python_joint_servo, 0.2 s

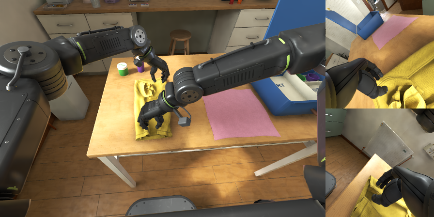R joints 113 32 -119 125 95 -28 4, 372 13 57, 0 1 -100, 9 100 1, 24, tips 12 21 104, 18 58 105, 4 58 105, -11 58 102, -24 60 92. L joints 98 10 -108 56 129 -58 -50, 603 -26 63, 0 9 -100, -9 99 9, 23, tips 12 -22 104, 17 -57 105, 3 -58 105, -10 -58 102, -23 -60 92. Torso joints 597. Base. Camera 130 -6 460, 62 -5 -79, -8 -100 0
right.servo_j([1.974, 0.554, -2.083, 2.185, 1.652, -0.492, 0.063])
right.gripper.move(0.024)
right.move_thumb(0.012, 0.021, 0.104)
right.move_index(0.018, 0.058, 0.105)
right.move_middle(0.004, 0.058, 0.105)
right.move_ring(-0.011, 0.058, 0.102)
right.move_little(-0.024, 0.060, 0.092)
left.servo_j([1.703, 0.172, -1.879, 0.978, 2.256, -1.008, -0.871])
left.gripper.move(0.023)
left.move_thumb(0.012, -0.022, 0.104)
left.move_index(0.017, -0.057, 0.105)
left.move_middle(0.003, -0.058, 0.105)
left.move_ring(-0.010, -0.058, 0.102)
left.move_little(-0.023, -0.060, 0.092)
torso.move(0.597)
base.move(0.000, 0.000, 0.000)

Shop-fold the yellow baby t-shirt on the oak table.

right.servo_j([1.974, 0.558, -2.082, 2.185, 1.657, -0.495, 0.056])
right.move_thumb(0.012, 0.022, 0.104)
right.move_index(0.018, 0.057, 0.105)
right.move_little(-0.023, 0.059, 0.092)
left.servo_j([1.700, 0.183, -1.876, 0.989, 2.258, -1.001, -0.871])
left.gripper.move(0.024)
left.move_thumb(0.012, -0.021, 0.104)
left.move_index(0.017, -0.058, 0.105)
left.move_middle(0.003, -0.057, 0.105)
